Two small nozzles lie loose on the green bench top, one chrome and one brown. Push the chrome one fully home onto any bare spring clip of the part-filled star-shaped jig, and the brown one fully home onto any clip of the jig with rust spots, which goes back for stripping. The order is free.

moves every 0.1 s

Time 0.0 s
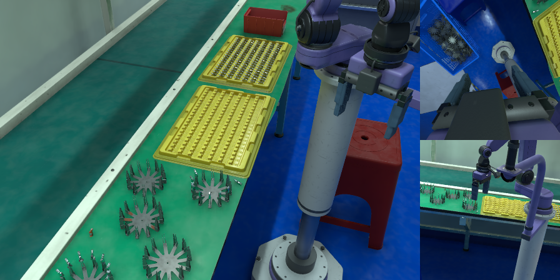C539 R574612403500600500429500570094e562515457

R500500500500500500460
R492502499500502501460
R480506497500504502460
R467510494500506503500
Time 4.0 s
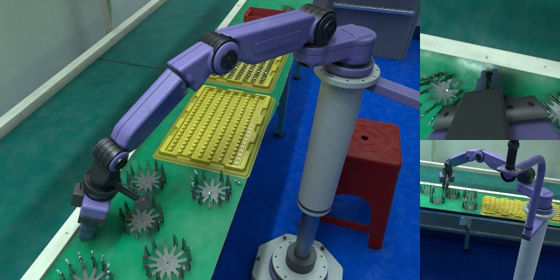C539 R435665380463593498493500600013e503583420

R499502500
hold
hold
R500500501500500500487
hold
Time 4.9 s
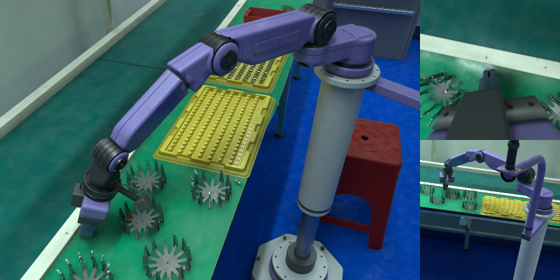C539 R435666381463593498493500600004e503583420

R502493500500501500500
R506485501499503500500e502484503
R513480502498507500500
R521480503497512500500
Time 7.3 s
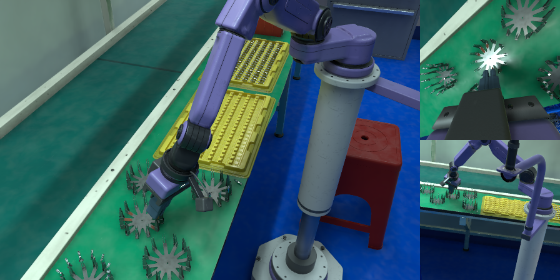C539 R471656385461592505559521578004e520553419

R498503499500498499500
R498503499500496499500
R498505500501497496500
R498506500503499493500
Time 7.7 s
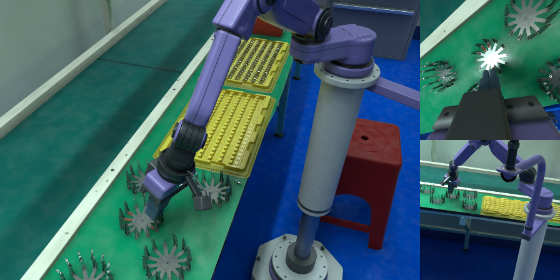C539 R470656385465593504557518580004e519553419

R499507500504499491500
R499507500503499491500
R499507501502499494500
hold
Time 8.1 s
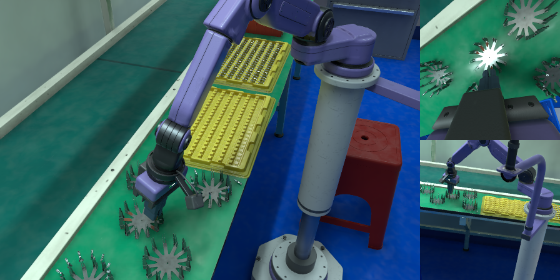C539 R470656385475596508558509581004e516555419

R500507501
hold
hold
R500508501502501502500
R499508501503502504500
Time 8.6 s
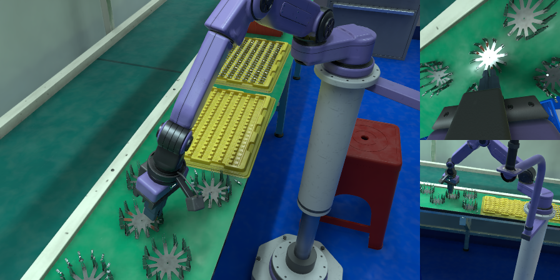C539 R470656385472596509558509581004e517556418

R498508502
R496508503502500501500
R496507503503500502500
R497507503504500503500
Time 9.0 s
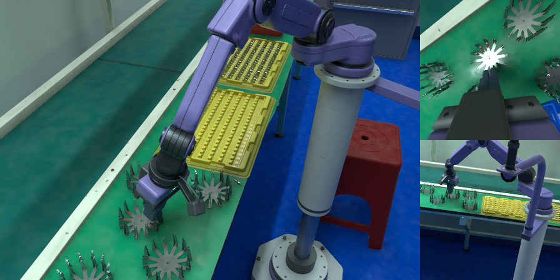C539 R469656385469594513558508581004e517556417

R498507503503500502500
hold
hold
R500504500496499495500
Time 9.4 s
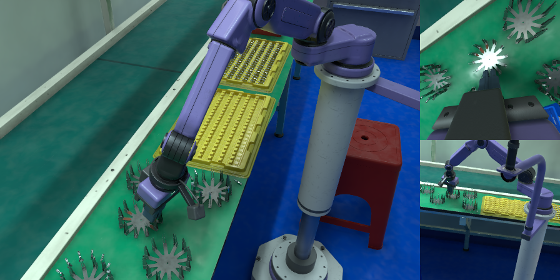C539 R469658385469594514558507581004e517558416

R500502498492496491500
R498501499494492493500
R498501500498490498500
R499501501499500500500
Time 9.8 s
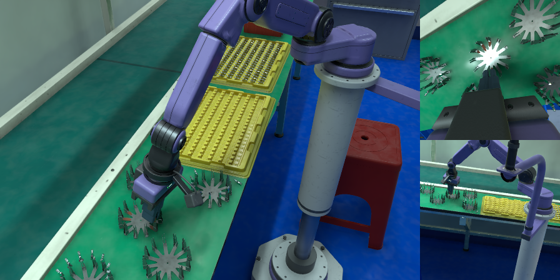C539 R469658385476597504550509586004e515557420

R500501502500512500500
R500501503500518500500
R501501502500516500500
R500501501501503500500
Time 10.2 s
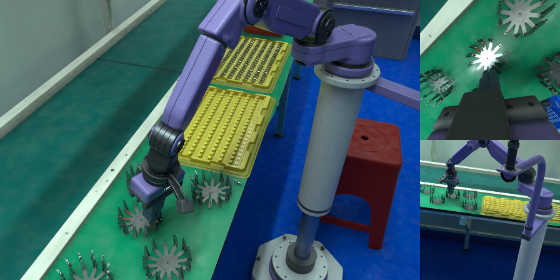C539 R469658386478597509567509573004e515558418

R499501500501489500500
R498501499500482500500
R499501499500484500500
R500501500500496500500
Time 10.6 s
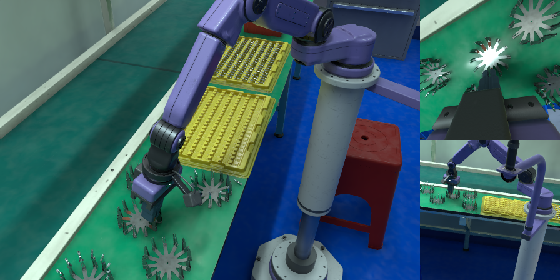C539 R468658385476597504551508586004e514557420

R501501500500507501500
R501500500502508502500
R501500500504505502500
hold
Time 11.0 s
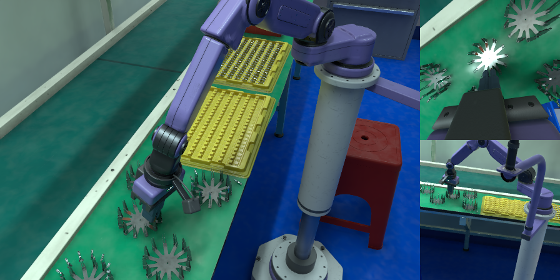C539 R469658385475596510559507581004e515558418

R500500499501501501500
hold
hold
R500502500505500501500
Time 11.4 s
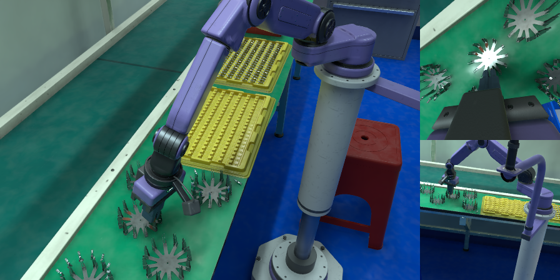C539 R468658385474596512559506581004e516558417

R500503501510500502500
R500508501508500502500
R499513502
R499516503
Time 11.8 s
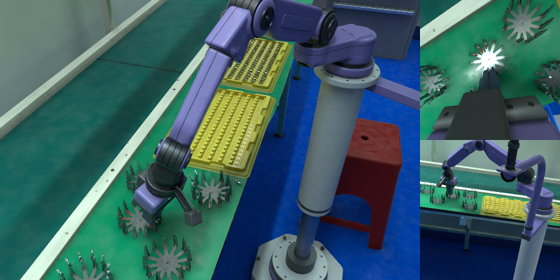C539 R468659385472594520559500581004e517561413

R499517504
R499518505
hold
R499512503
R500505502
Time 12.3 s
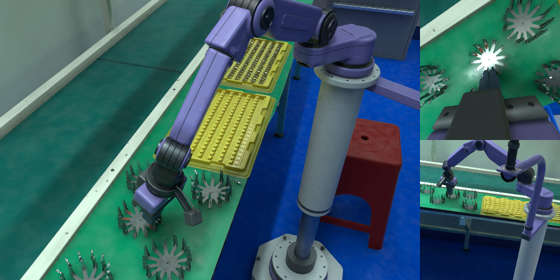C539 R468659385472594520559501581004e517561413

R500501501
R500498500
R500497500
hold
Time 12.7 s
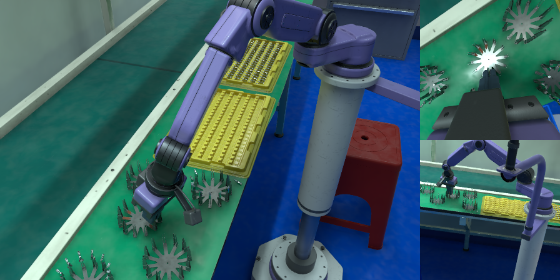C539 R469658385472594520559500581004e517561414

hold
hold
R500501500
R500502500500500500510
R500502500500500500506
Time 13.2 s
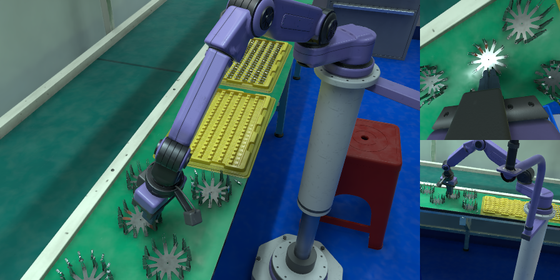C539 R469659385472594520559500581004e517561413

hold
hold
hold
hold
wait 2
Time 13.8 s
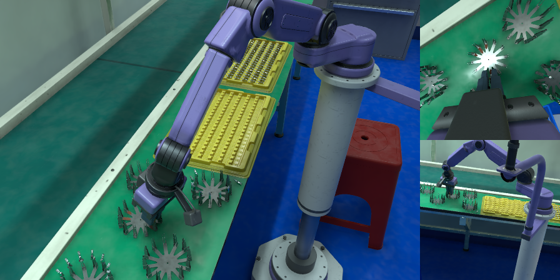C539 R469659385472594520559500581010e517561413

R500496500
R500492500
R500488500
R501485501500500499500
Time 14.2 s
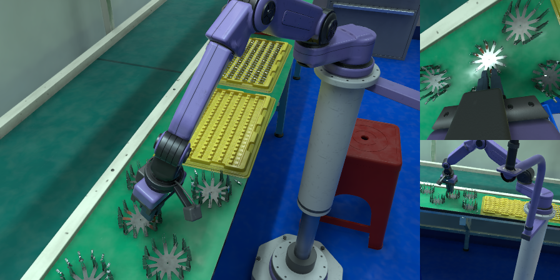C539 R469655385472594520559500581010e517559414

R506485504497500495500
R512486508493500491500
R521490512491501489500
R529495516490501487500
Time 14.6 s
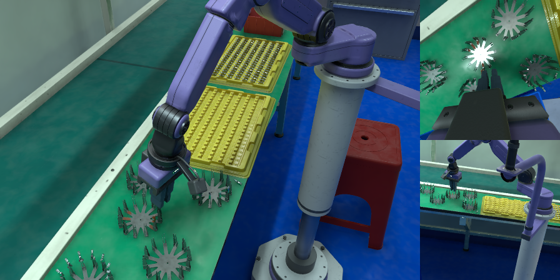C539 R476650390486598510559501580010e518550421

R532498520489500486500
R533500521489500486500e499483529
R534502521490500486500
R534503522490500486500
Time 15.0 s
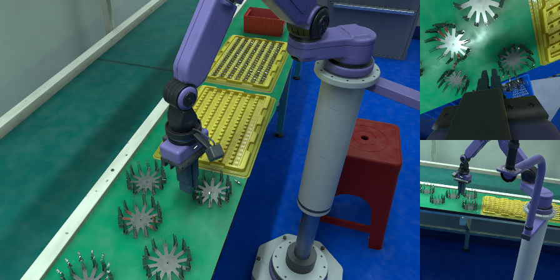C539 R491650399506600494560501580010e517542432

R534504521490501486500
R534505521490501485500
R533506521490500485500
R532507521489500486500
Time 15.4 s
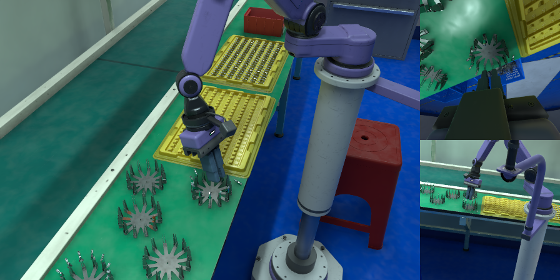C539 R505652408527594478561501580010e515540442

R531508520489500486500
R529509518490500486500
R523510514490500487500
R516510511491500488500
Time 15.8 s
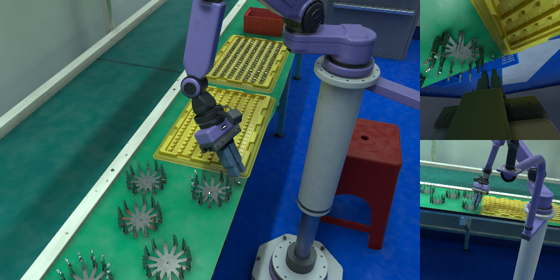C539 R517657416545582464561501579010e509545448

R509509507494500491500
R504507503496500495500
R502504501498500497500
hold
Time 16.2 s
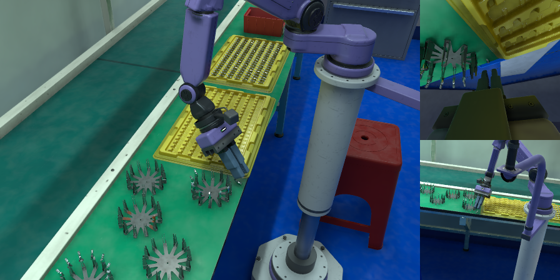C539 R519659417551576460561500579010e504551450

hold
hold
R500507500
R500513500
R500513500
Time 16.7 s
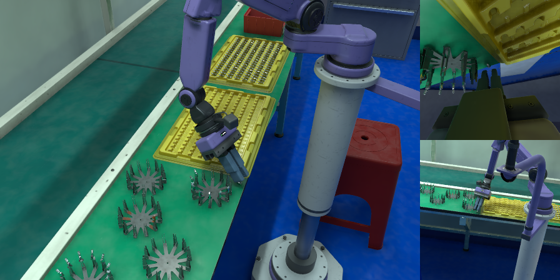C539 R519663417551576460561500579010e503553449

R500509500
R499506500
R499504500
R500502500
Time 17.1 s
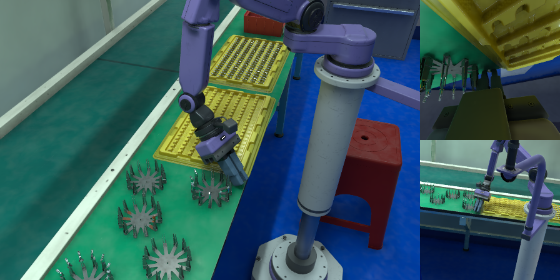C539 R518665417551576460561500579010e502556448

hold
hold
R500500500500500500491
hold
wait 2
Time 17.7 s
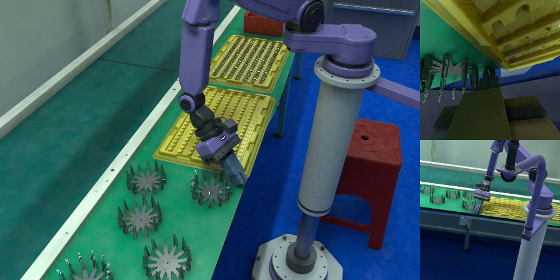C539 R519665417551576460561500579003e502556448

hold
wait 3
R500498500
R500497501499498501500
R501496501496494503500
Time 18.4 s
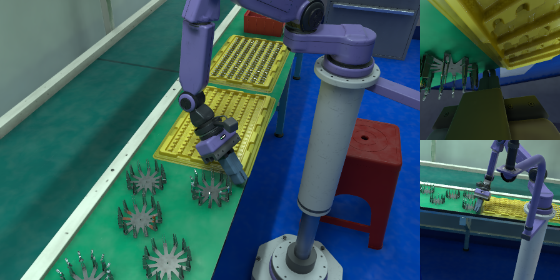C539 R519664417551576461559502581004e502555449

R501494501492491505500
R500493502490489507500
R499494502490488507500
R498494502490488507500e498494502
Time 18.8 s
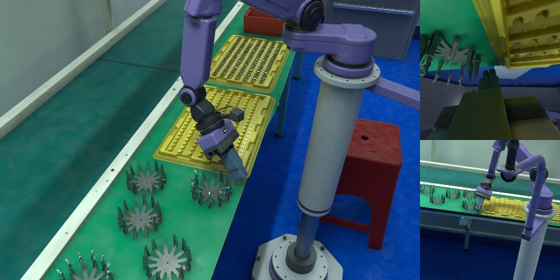C539 R519662418551575458543520588004e503553451

R498494502490488508500
R498494502490487508500
R497494502489487508500
R497495502489488508500e498497504
